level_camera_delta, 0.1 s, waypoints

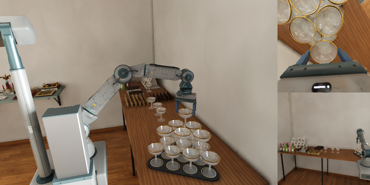R 250 472 1001, -1 100 0, -86 -1 52, 90. Base. Camera 729, -2 31 95, 100 6 0

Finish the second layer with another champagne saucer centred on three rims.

R501502500500501500490 B500500500
